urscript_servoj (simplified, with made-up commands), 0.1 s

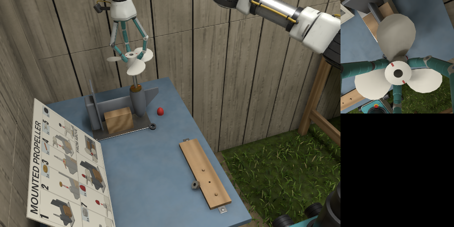R joints 122 59 -103 46 -89 107 -44, 593 -577 1059, -2 -1 -100, -87 -49 2, 37, tips 0 -23 198, 21 13 199, -23 14 199. Torso joints 277. Base. Camera 729 330 1583, -21 -72 -66, -95 32 -5
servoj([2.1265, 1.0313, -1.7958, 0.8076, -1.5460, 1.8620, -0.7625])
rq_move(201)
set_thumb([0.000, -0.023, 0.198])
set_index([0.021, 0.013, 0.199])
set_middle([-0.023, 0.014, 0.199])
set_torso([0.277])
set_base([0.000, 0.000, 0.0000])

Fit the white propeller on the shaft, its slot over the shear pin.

servoj([2.0859, 1.0505, -1.8022, 0.8433, -1.5412, 1.8223, -0.7435])
rq_move(223)
set_thumb([0.000, 0.004, 0.189])
set_index([-0.017, -0.006, 0.182])
set_middle([0.016, -0.009, 0.181])
